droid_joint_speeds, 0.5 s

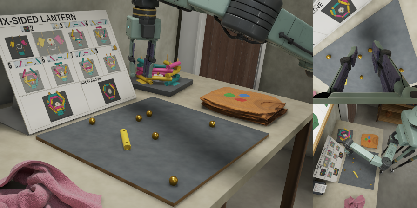R joints -62 109 83 98 70 93 11, 721 89 132, 1 -1 -100, -75 -67 0, 32. Torso joints 601. Base. Camera 312 1091 415, 31 -89 -33, -93 -36 8

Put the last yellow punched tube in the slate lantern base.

[-0.44, -0.11, -0.03, -0.02, 0.10, 0.06, 0.66, 0.73, 0.000, 0.000, 0.000, 0.000]
